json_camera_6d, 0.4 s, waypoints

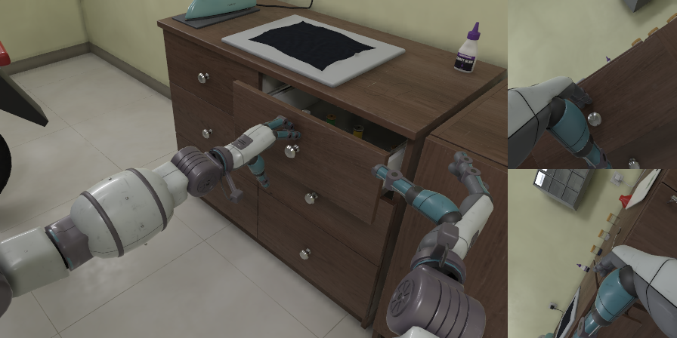R 265 0 688, -26 -65 72, 96 -10 26, 119, tips 21 -14 152, 30 130 154, 6 130 155. L 62 -28 1082, 51 26 82, -50 87 4, 119, tips 21 14 152, 30 -127 154, 6 -129 155. Camera 700, 0 -80 -60
{"right": {"position": [0.265, 0.000, 0.688], "rotation": [0.096, -0.757, -0.647, 0.960, -0.102, 0.261], "gripper": 0.119, "thumb": [0.021, -0.014, 0.152], "index": [0.030, 0.130, 0.154], "middle": [0.006, 0.130, 0.155]}, "left": {"position": [0.062, -0.028, 1.082], "rotation": [0.701, 0.428, -0.570, -0.498, 0.866, 0.037], "gripper": 0.119, "thumb": [0.021, 0.014, 0.152], "index": [0.030, -0.127, 0.154], "middle": [0.006, -0.129, 0.155]}}

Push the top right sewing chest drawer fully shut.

{"right": {"position": [0.265, 0.000, 0.689], "rotation": [0.096, -0.757, -0.647, 0.960, -0.102, 0.261], "gripper": 0.119, "thumb": [0.021, -0.014, 0.152], "index": [0.030, 0.130, 0.154], "middle": [0.006, 0.130, 0.155]}, "left": {"position": [0.109, -0.054, 1.119], "rotation": [0.701, 0.433, -0.566, -0.496, 0.867, 0.048], "gripper": 0.119, "thumb": [0.021, 0.013, 0.152], "index": [0.031, -0.131, 0.153], "middle": [0.006, -0.131, 0.155]}}
